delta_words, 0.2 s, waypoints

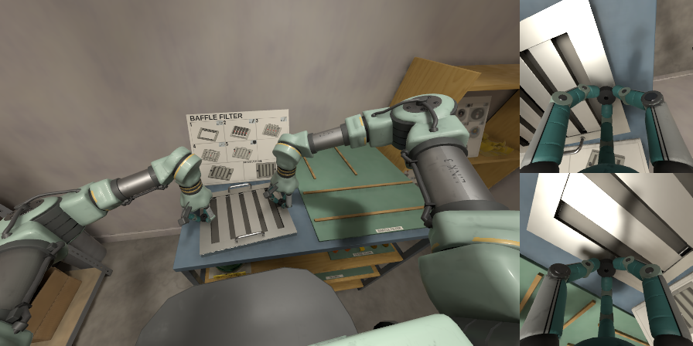R 84 526 404, 0 100 0, -30 0 95, 22, tips 0 -19 146, 17 10 147, -16 10 146. L -195 526 337, 0 100 0, -91 0 -42, 22, tips 0 19 147, 16 -10 146, -17 -9 146. Base. Camera 1430, 0 69 73, 100 0 0

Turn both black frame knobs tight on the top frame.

R up 1 near 1 cw 35 close 14t500506498i490494496m508495496 L up 1 cw 35 close 15t500492497i493505496m510505495 B500500500
